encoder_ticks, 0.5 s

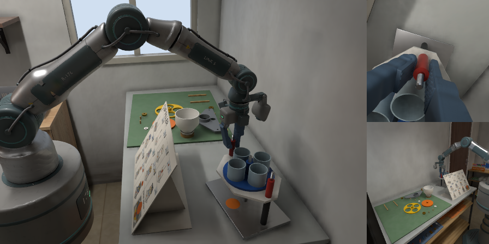R joints -4 49 74 1 57 79, 701 48 183, 0 2 -100, 97 23 0, 18. Torso joints 243. Base. Camera 406 -735 733, 12 86 -49, 99 -15 -1
2007,2605,2892,2065,2692,2951,18,243,0,0,2048

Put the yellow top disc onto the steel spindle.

2007,2611,2887,2065,2691,2951,30,243,0,0,2048
